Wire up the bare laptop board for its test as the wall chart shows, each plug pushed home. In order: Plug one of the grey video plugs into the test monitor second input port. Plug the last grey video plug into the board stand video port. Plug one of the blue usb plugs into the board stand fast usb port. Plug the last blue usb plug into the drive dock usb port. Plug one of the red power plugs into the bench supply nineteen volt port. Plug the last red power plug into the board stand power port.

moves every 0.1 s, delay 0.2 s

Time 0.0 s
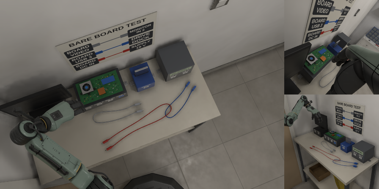C575 R416788307493599509580500560115t519487648i527625649m505626650r484626645e459764228

hold
Rm500498500
Ri497500500m500477498r500488501
Ri495500500m501448482r500451492
Ri493500499m502436455r502430465
Rm502455450r503442438
Rm502481466r503474446
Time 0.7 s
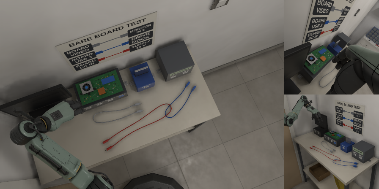C575 R416788307493599509580500560105t519487648i524625649m505597646r484606646e459764228

Rm501496487
Rm500499493r500500492
Rm500500494
R500502500
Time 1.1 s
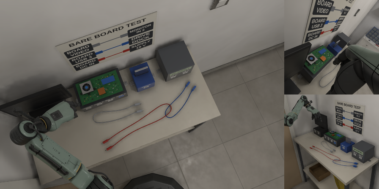C575 R416788307493599509580500560081t520487647i520621650m508553596r486548582e459764228

R500509500e500509500
R500517500e500518500
R500523500e500522500
R500526500e501522499
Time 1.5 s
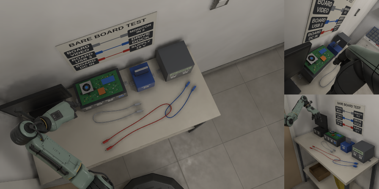C575 R416790307492599510580500560081t520487647i520621650m508553590r486548580e460766228

R500525500e501522499
R500521500e500521500
R500519500e500520500
R501517500e500519500
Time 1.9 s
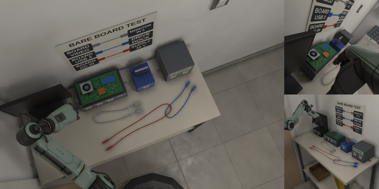C575 R416800307493599509580500560081t520487647i520621650m508553590r486548580e460776228

R500511500e499517501
hold
hold
hold
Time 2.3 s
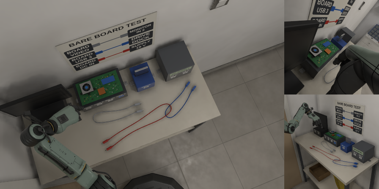C575 R416808307493599509580500560081t520487647i520621650m508553590r486548580e460784228

hold
hold
R504502500501501500500t500502501i500498500
R508504500502501501500t500506501i500495500
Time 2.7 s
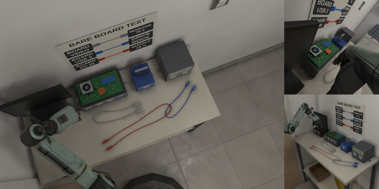C575 R416808307493599509580500560081t520487647i520621650m508553590r486548580e459784228

R514506500503502502500t500509501i500493500
R519507501504503503500t500511501i500495499
R523510501505503503500t500509500
R526512502506504504500t500506499i500495499
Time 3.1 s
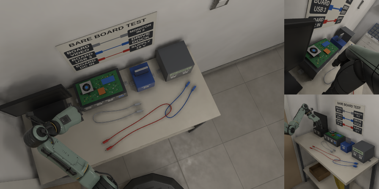C575 R419810307491599512581500558072t520492648i520613652m508553590r486548580e462787227

R528512501506504504500t500504498i500493499
R528512501506504504500t500507500i500491500
R527512501506504503500t500509500i500490500
R527512501506504503500t500511500i500490500
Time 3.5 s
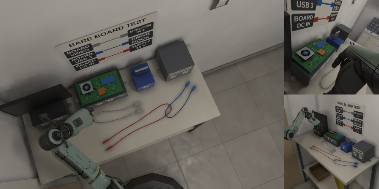C575 R430814308486597521584500554057t520503649i520605650m508553590r486548580e472795222

R527513501507504503500t500511500i500489500
R527513501507504503500t500511500i500489500
R527512501507504503500t500510500i500489500
R527512501506504503500t500510500i501489500
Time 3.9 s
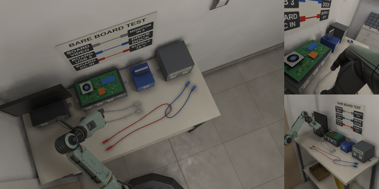C575 R442820309482593531587500549039t520515649i520592650m508553590r486548580e482802216

R527513501506505503500t500510500i500495500
R527513502507505503500t500510500i500496500
R527513501507504503500t500508498i501489497m500500499r500500498
R527512501507504502500t500499500i500498500m500500501r500500499
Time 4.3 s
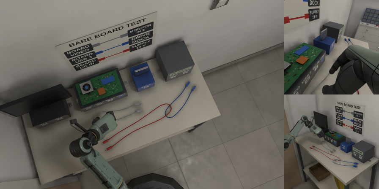C575 R454825310480589541590500543020t520527649i521580650m508552590r486548580e492807209

R523510501506504502500t499500500m500500501
R520509501505503502500t501507499i501495499m500500499
R514507500504502501500t502523494i503480493m500499496r500500497
R509504500503502500500t500500501i499503500m500500499r500500501
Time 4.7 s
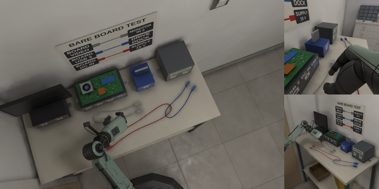C575 R465830311479584551593500538014t519532648i521576650m508552590r487548579e500810202

R504502500502501500500i498511503m500500502
R501501500r500500502
Rm500500501
Rt500499500
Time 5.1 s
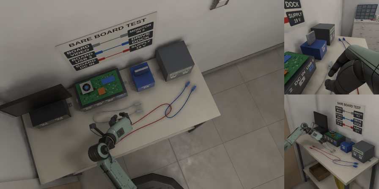C575 R470832312479581555593500536006t520538648i521574649m508552589r487548579e503811198

hold
R501500501500502500500
R502501502500505500500
R503502504500508500500
R504503506500511500500
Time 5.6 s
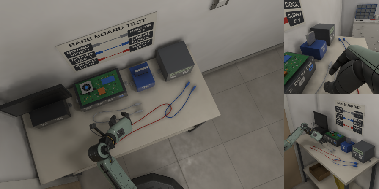C575 R470832312480581555594500534011t520535649i520578650m508552590r487548580e503811199

R506504508499515500500
R507505509499517500500
R507504509500517500500
R507504509500518500500
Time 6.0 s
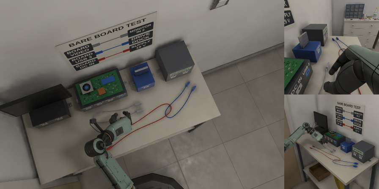C575 R472833314489581558598500518011t520535649i520578650m508552590r487548580e498809204

R507505510500518500500
R507505510500517500500
R507505510499517500500
R507505510499518500500
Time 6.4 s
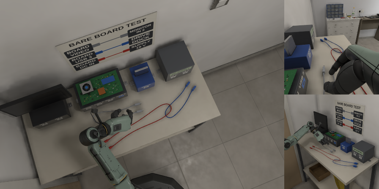C575 R476836318505581559600500491011t520535649i520578650m508552590r487548580e491805215

R507505510500517500500
R507505510500517500500
R507505509499517500500
R507505510499517500500
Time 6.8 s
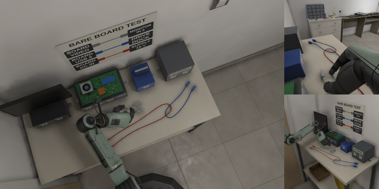C575 R480838323521581556594500465011t520535649i520578650m508552590r487548580e485798227

R506505509499515500500
R505504507499513501500
R504503505500509501500
R503502504500506500500
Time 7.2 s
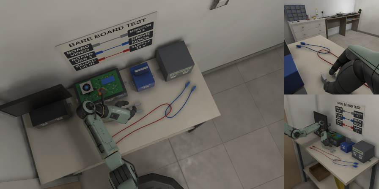C575 R483840326533581549583500444011t520535649i520578650m508552590r487548580e480788240

hold
hold
hold
hold
